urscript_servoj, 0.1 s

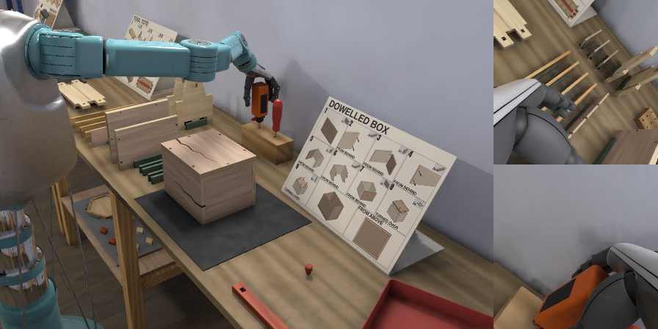R joints 80 58 -81 63 54 -60 57, 586 -550 167, 0 0 -100, 73 -68 0, 74, tips 15 3 124, 21 92 126, 5 93 125. L joints 77 44 -78 115 74 -53 121, 447 15 253, -18 -89 -42, -73 -16 66, 96, tips 15 12 123, 21 -106 124, 4 -106 125. Torso joints 398. Base. Camera -863 -905 739, 85 23 -48, 27 -96 1
servoj([1.3880, 1.0182, -1.4152, 1.0999, 0.9497, -1.0549, 0.9941]) # right
rq_move(59) # right
set_thumb([0.015, 0.003, 0.124]) # right
set_index([0.021, 0.092, 0.126]) # right
set_middle([0.005, 0.093, 0.125]) # right
servoj([1.3475, 0.7602, -1.3596, 2.0100, 1.2997, -0.9237, 2.1125]) # left
rq_move(0) # left
set_thumb([0.015, 0.012, 0.123]) # left
set_index([0.021, -0.106, 0.124]) # left
set_middle([0.004, -0.106, 0.125]) # left
set_torso([0.398])
set_base([0.000, 0.000, 0.0000])

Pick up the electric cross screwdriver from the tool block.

servoj([1.3881, 1.0193, -1.4155, 1.1021, 0.9489, -1.0554, 0.9952]) # right
rq_move(56) # right
set_thumb([0.016, 0.002, 0.124]) # right
set_index([0.021, 0.092, 0.125]) # right
set_middle([0.004, 0.092, 0.125]) # right
set_thumb([0.015, 0.013, 0.124]) # left
set_middle([0.004, -0.107, 0.125]) # left
set_base([0.000, 0.000, -0.0001])
